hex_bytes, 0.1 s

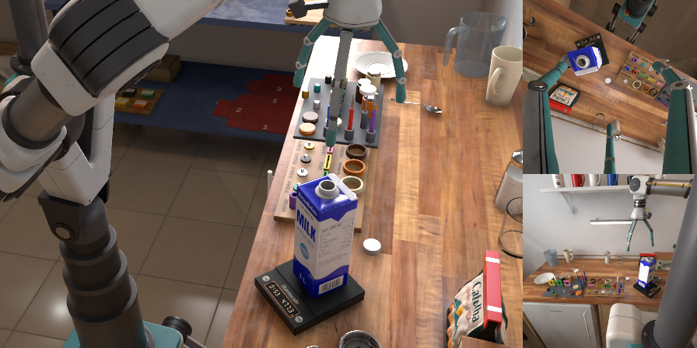R 127 523 811, 0 100 0, 28 0 96, 175, tips 0 -96 200, 83 48 200, -83 48 200. Base. Camera 1770, 0 63 77, 100 0 0

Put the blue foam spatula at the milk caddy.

8038077FE8008008000008008008008008008008008008007E3967813
